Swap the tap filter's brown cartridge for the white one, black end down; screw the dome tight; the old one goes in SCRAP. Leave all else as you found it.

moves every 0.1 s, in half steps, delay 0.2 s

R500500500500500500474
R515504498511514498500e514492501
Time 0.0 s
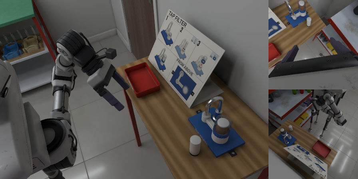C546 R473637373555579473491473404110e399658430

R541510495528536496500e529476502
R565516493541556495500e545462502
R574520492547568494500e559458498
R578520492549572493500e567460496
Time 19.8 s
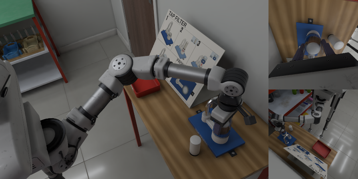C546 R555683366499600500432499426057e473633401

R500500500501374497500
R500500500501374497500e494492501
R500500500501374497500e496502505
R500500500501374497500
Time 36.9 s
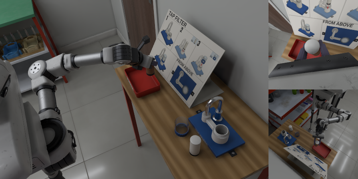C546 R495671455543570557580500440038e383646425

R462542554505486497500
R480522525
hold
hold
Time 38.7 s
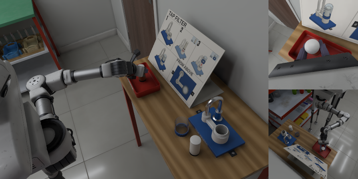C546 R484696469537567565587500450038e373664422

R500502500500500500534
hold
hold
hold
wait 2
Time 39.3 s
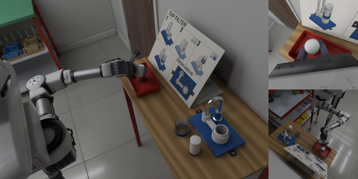C546 R484696469537567564587500450042e373664422

hold
hold
R499496498
R495480491
R491462484e495470496
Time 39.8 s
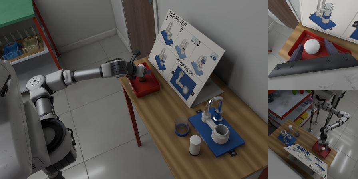C546 R484696469537567564587500450072e373664422

R487442477
R488434468500502500500
R505446437498510504500
R527464406494520506500
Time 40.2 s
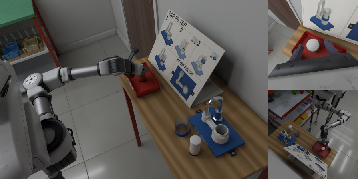C546 R482689467537567564587500451072e371659421

R542480385494528506500
R547488381494530506500
R547494378494530506500
R549494377495530503500e546478515
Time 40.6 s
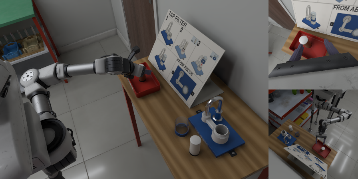C546 R487680449543570558580500440072e373653422

R549496377497530502500
R550496379497530502500
R550498379497530499500
R550498379499530498500
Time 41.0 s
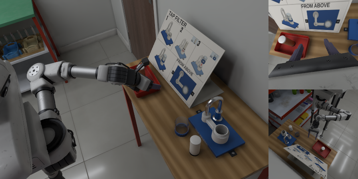C546 R497678424552572546566501425072e382649425

R550498379499530498500
R551500380499530498500
R553502379500530496500
R553502379501530495500
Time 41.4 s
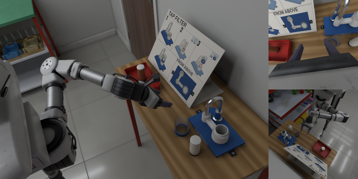C546 R508678399561572533548500412072e398646429

R553502379502530492500
R550506383502528492500e601488488
R546512400502526492500e589492483
R539514420501520495500
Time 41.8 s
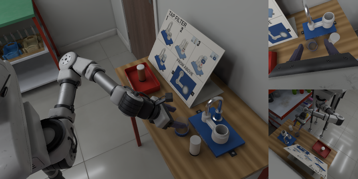C546 R520678374569570520529499404072e419643429

R522510455500512496500
hold
hold
R501500502
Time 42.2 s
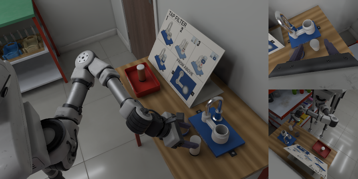C546 R528680358574567511515500401072e435642426

R503504501500500500488
R510518501
R520534502
R530550504
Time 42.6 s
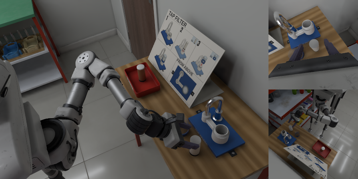C546 R528681358574566511514500401072e435643426

R533558504
R523550503
R510534501
R500516500
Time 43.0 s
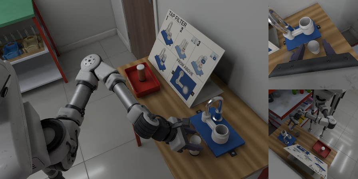C546 R534690358574566511515500401060e439648426

hold
hold
hold
R500500500500500500460
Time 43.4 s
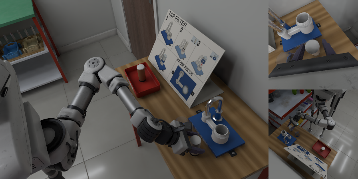C546 R535695359574566511515500401060e440651426

R500500500500500500460
R500500500500500500460
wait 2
R500500500500500500460
R500500500500500500490
R500500500500500500490
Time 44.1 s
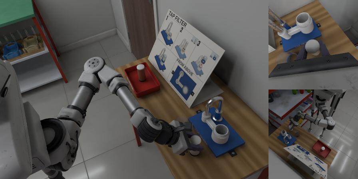C546 R535695359574566511515500401038e440651426

R500490500500500500490
R500468500
R509440504e496458493
R526414508e502448487
R545402513500498500500
